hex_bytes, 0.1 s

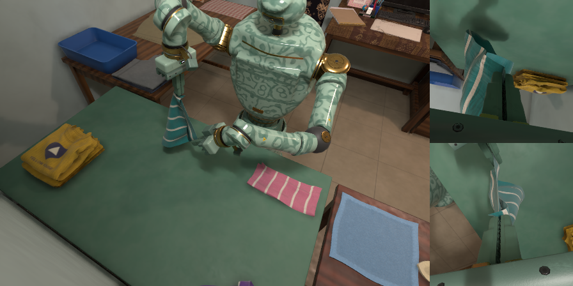R -95 448 584, -1 100 0, -67 0 -74, 2. L -45 636 536, -68 63 37, -48 0 -88, 2. Base. Camera 1541, 3 77 64, 100 -3 0

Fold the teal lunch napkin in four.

7F77F68097F78108CAF338197F27D67F683D808FFF800800800
